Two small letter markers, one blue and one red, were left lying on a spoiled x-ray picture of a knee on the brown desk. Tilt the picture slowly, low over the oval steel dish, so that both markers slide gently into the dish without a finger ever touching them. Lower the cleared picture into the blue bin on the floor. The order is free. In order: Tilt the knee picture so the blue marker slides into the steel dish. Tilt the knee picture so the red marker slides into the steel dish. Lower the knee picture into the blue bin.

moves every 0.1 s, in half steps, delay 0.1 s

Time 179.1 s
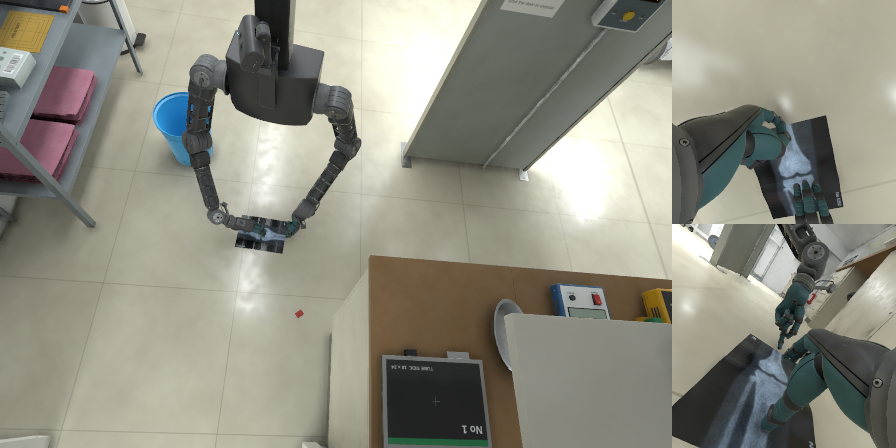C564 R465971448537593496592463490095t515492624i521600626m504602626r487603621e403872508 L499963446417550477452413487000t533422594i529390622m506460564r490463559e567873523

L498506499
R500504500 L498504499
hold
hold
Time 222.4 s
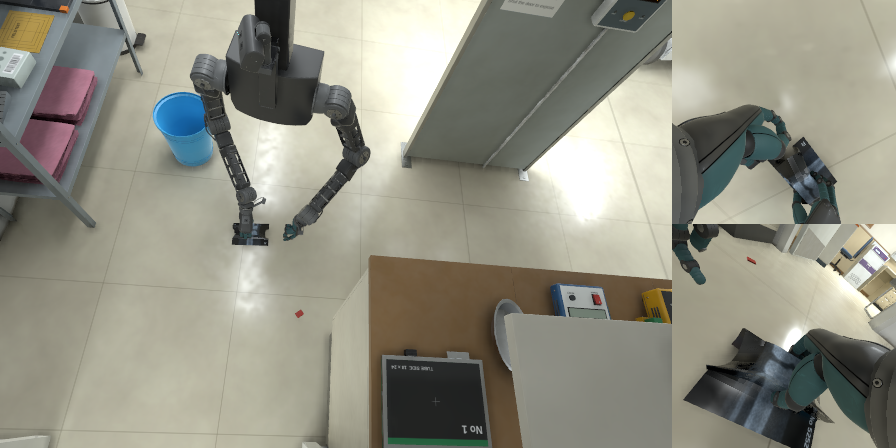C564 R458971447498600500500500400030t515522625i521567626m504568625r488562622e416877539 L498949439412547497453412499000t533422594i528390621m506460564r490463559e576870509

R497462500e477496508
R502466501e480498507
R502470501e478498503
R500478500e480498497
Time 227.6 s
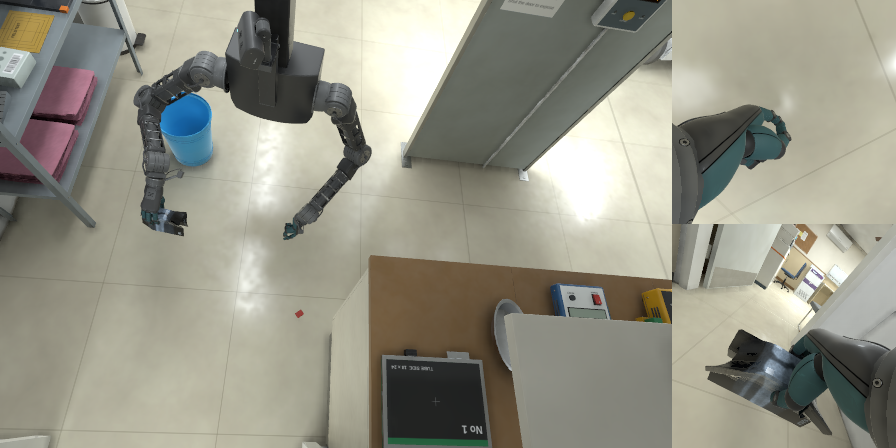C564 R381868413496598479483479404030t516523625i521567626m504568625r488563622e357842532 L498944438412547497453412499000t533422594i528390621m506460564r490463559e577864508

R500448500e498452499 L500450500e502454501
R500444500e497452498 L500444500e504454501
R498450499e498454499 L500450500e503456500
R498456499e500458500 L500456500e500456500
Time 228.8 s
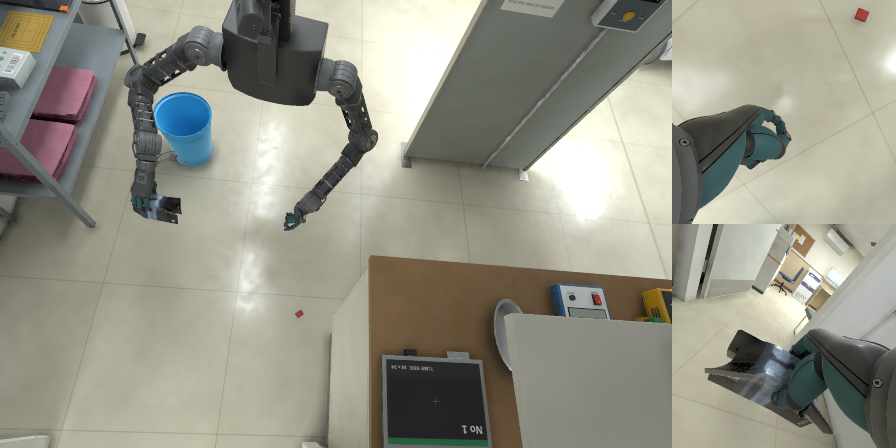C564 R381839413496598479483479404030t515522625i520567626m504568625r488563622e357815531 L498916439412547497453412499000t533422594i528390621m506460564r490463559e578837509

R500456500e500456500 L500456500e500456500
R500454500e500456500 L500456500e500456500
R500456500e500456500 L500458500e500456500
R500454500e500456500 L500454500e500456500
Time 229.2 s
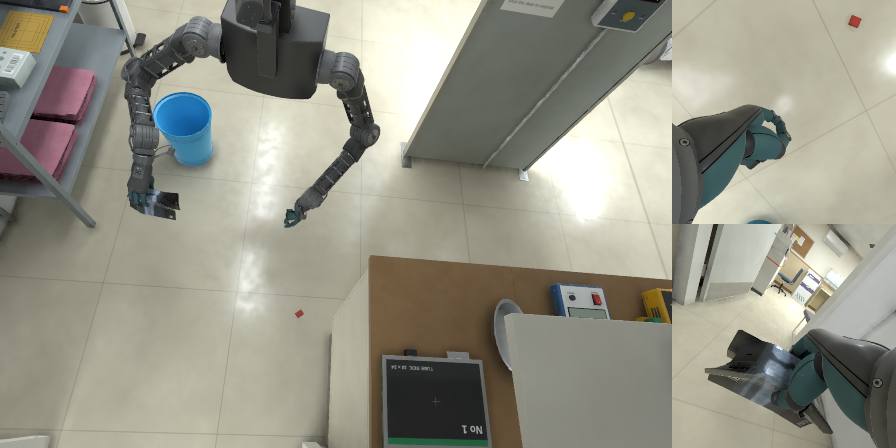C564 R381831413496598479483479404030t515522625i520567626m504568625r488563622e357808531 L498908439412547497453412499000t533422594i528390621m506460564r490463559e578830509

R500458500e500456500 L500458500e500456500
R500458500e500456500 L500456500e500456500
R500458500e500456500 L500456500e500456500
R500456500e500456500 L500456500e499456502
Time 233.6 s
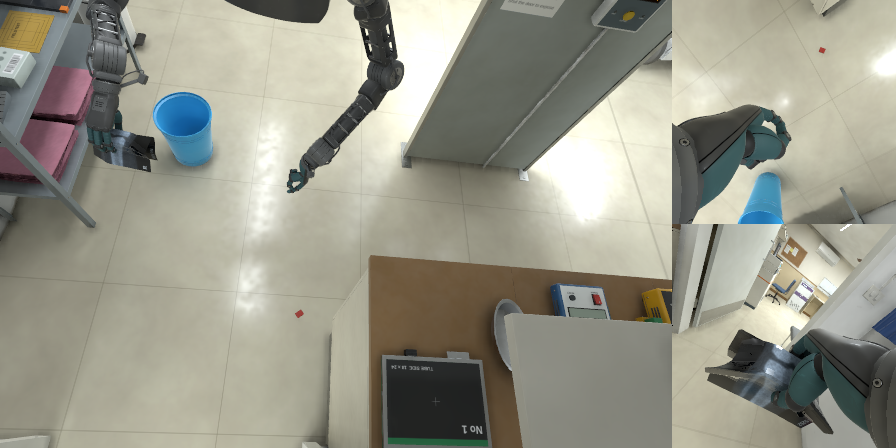C564 R381748413496598479483479404030t515523624i521567625m504568625r487563622e357724532 L498824439412547497453412499000t533422594i528390621m506460564r490463559e578746509

R500456500e500456500 L500456500e500456500
R500454500e500456500 L500454500e500456500
R500458500e500456500 L500456500e500456500
R500458500e500456500 L500458500e498456499
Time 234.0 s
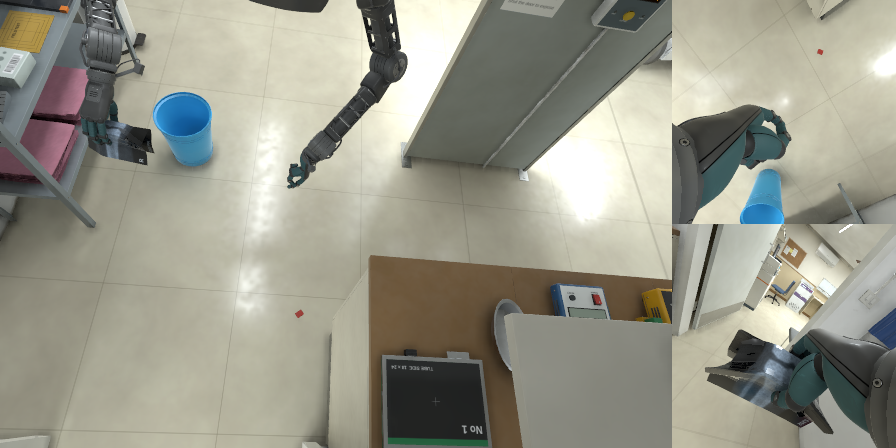C564 R381739413496598479483478404030t515523624i521567625m504568625r487563622e357715532 L498815439412547497453412499000t533422594i528390621m506460564r490463559e578737509

R500458500e500456500 L500458500e498456499
R500454500e500456500 L500456500e500456500
R500454500e500456500 L500454500e500456500
R500458500e500456500 L500458500e498456499
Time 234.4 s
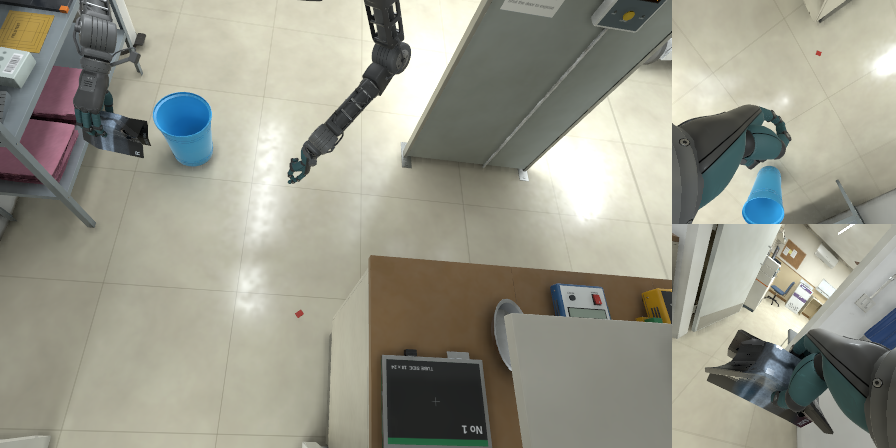C564 R381730413496598479483479404030t515523624i521567625m504568625r487563622e357706532 L498806439412547497453412499000t533422594i528390621m506460564r490463559e578728509

R500466500t501507499r500500501e503458502 L500466500e497458498
R500476500e503468502 L500476500e494466498
R500486500e502480501 L500486500e497480498
R500494500e500492500
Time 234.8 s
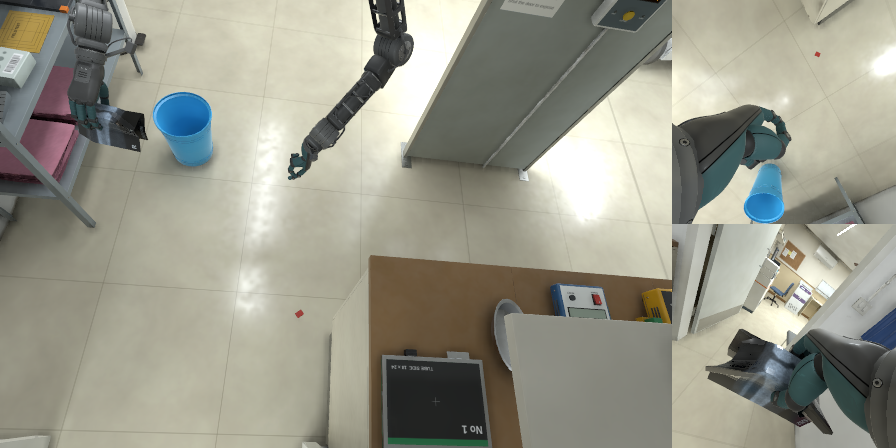C564 R381724413496598479483479404030t515523624i521567625m504568625r487563622e357700532 L498801439412547497453412499000t533422594i528390621m506460564r490463559e577722508

L500496500
hold
hold
hold
hold
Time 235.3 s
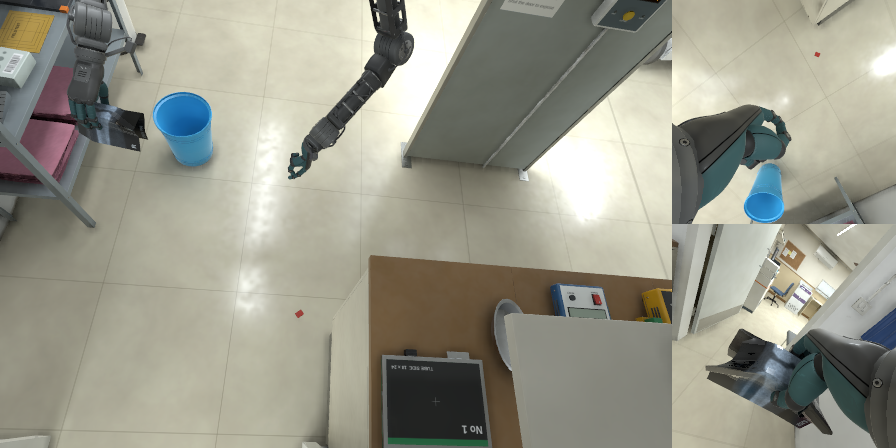C564 R381724413496598479483479404030t515523624i521567625m504568625r487563623e358699532 L498800439412547497453412499000t533422594i528390621m506460564r490463559e577721508

hold
B501500502
hold
B501501503
B501501504
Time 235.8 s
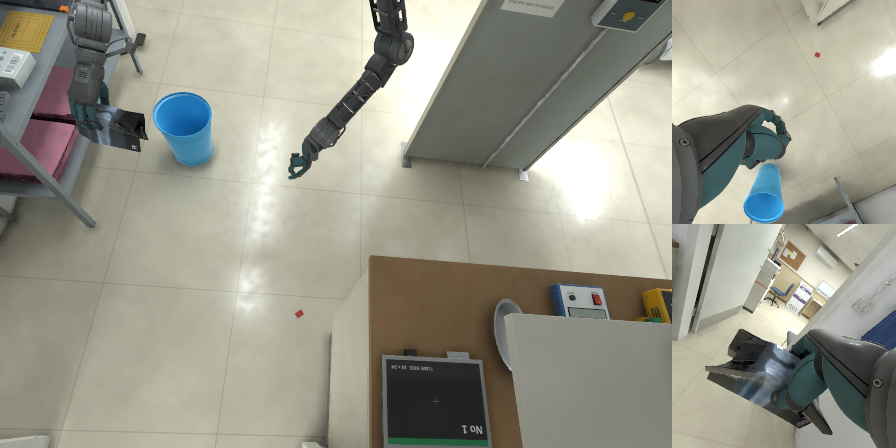C564 R381724412496598479483478404030t515523624i521567625m504568625r487563623e358699531 L498800438412547497453412499000t533422594i528390621m506460564r490463559e577721509

B502500505
B503500505
B503500506
B503500507
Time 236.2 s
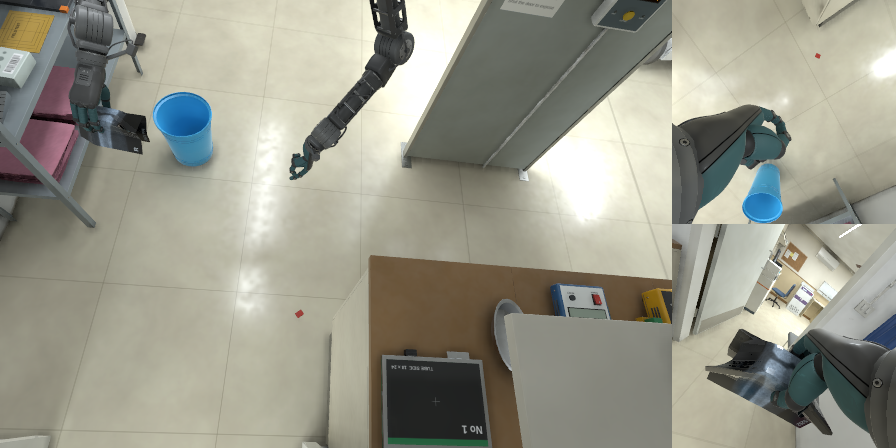C564 R383724410497598479485479404030t515523624i521567625m504568625r487563623e357699528 L500800438412547496453412498000t533422594i528390621m506460564r490463559e577721509

B502500507
B503501507
L500500500 B503501508
B504500509
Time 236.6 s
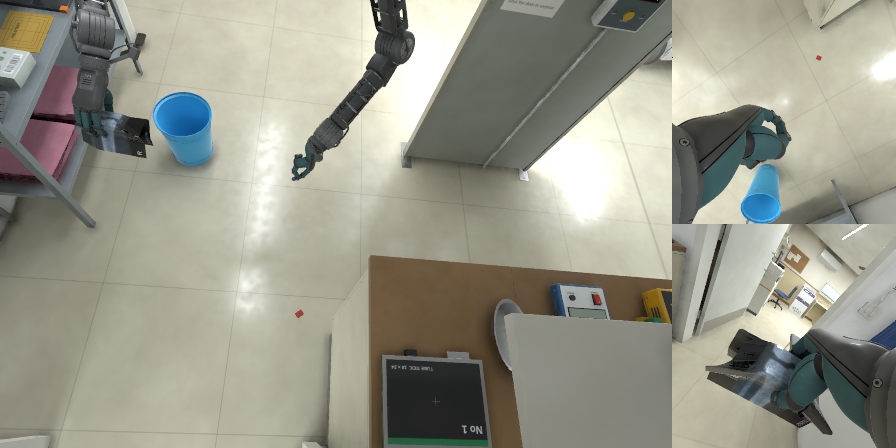C564 R386724407497598479487479403030t515523624i521567625m504568625r487563623e358699524 L502800437412547494453412497000t533422594i528390621m506460564r490463559e578721510

B504500509
Rt499507499r500500499 B504500509
B504500509
B504501509
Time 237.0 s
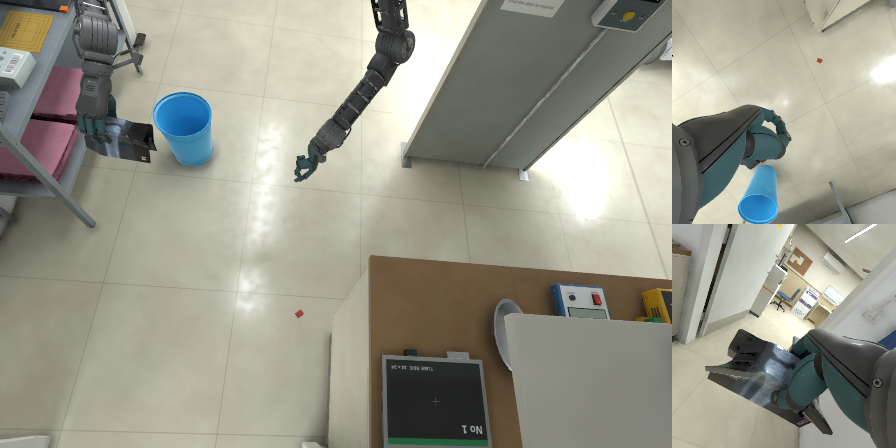C564 R389724402498598479489479403030t515523625i521567625m504568625r487563622e358699519 L504800436412547491453412496000t533422594i528390621m506460564r490463559e578721511

B504501509
B504500509
B504500509
B504500508
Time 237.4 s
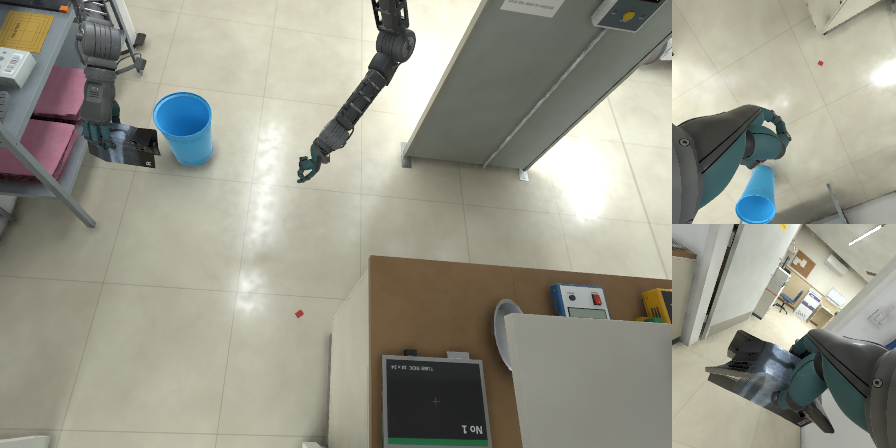C564 R392724398498598479492479403030t515523625i521567625m504568625r487563622e358699514 L506800435412547489453412495000t533422594i528390621m506460564r490463559e579721511

B503500508
B503500508
B503500508
B504500507
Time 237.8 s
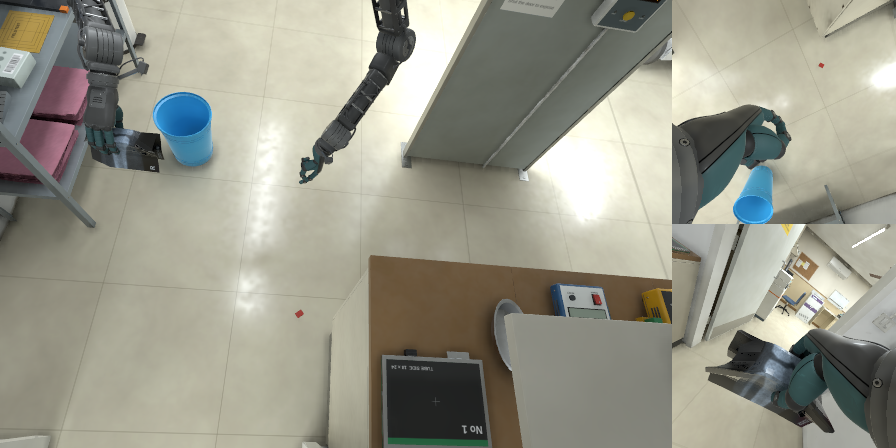C564 R395724395499598479494479403030t515523625i521567625m504568625r487563622e358699510 L508800434413547487453412493000t533422594i528390621m506460564r490463559e579721512

B503500506
B503500506
B502500505
B502500505
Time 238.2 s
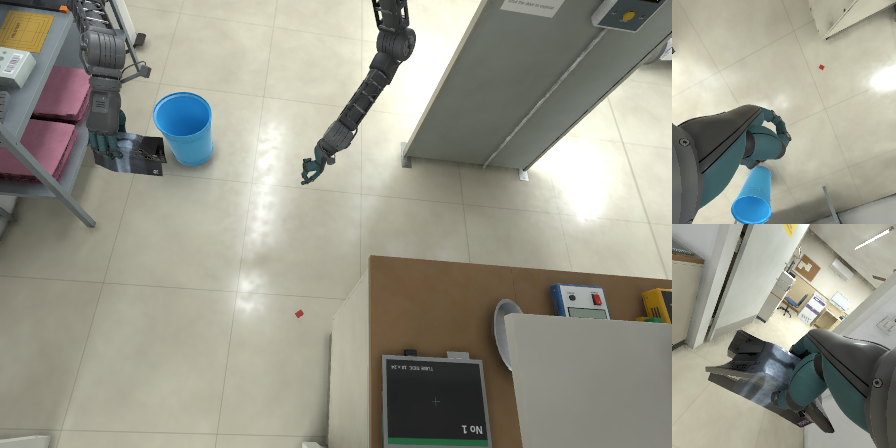C564 R397724392499598479496479402030t515523625i521567625m504568625r487563622e358699507 L510800433413547486454412493000t533422594i528390621m506460564r490463559e579721513

B502500504
B502500503
B501500502
hold
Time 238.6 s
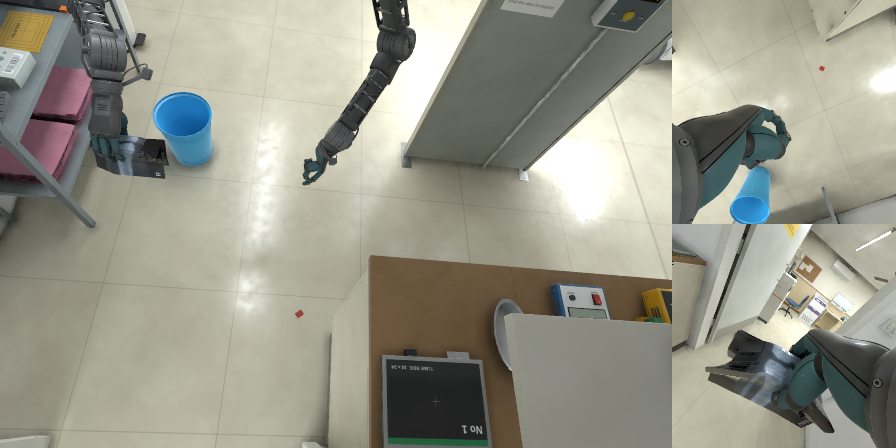C564 R398724391499598479496479402030t515523625i521567625m504568625r487563622e359699505 L511800433413547485454412492000t533422594i528390621m506460564r490463559e579721513

hold
B501500501
B502500504
B503500507
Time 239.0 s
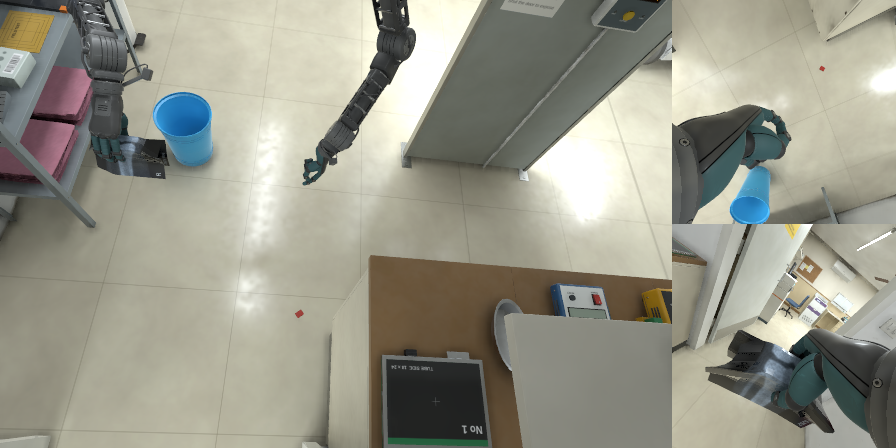C564 R399724390499598479497479402030t515523625i521567625m504568625r487563622e359699504 L511800432413547484454412492000t533422594i528390621m506460564r490463559e579721513

B504500509
B506500511
B507500513
B507500515
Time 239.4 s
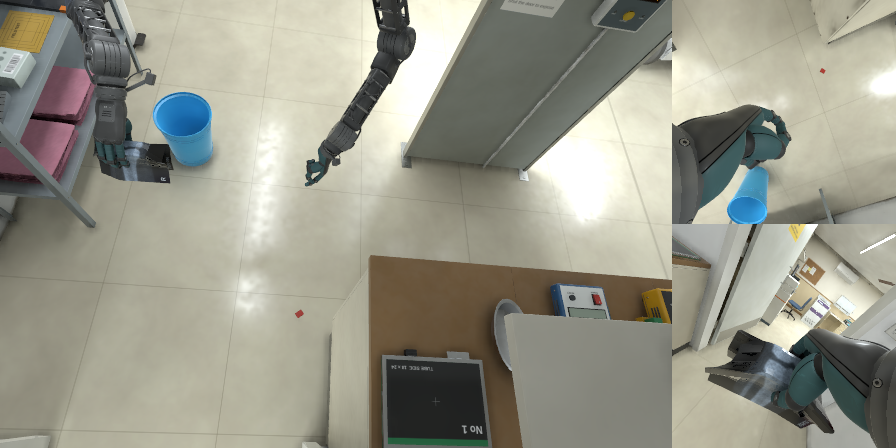C564 R403724385500598479500479402030t515523625i521567625m504568625r487563622e359699498 L514800431414547482454412491000t533422594i528390621m506460564r490463559e580721514

Rt501507499 B508500516
B508499517
B509499517
B508500517
